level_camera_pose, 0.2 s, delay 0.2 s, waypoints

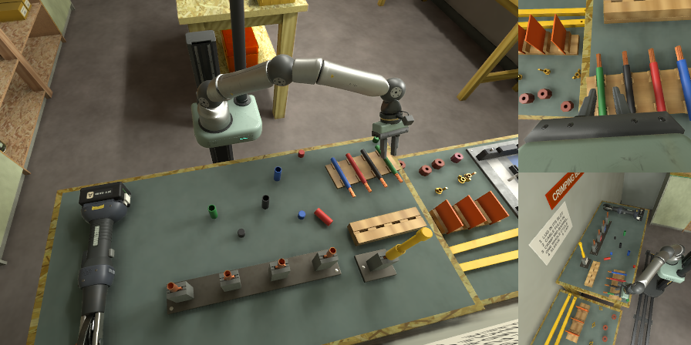R 472 783 569, 17 84 -52, -95 0 -31, 30. Base. Camera 1938, 1 85 53, 100 -1 0
R618696392517584448405500469030 B500500500

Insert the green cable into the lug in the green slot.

R620696393517584448405500469030 B500501500
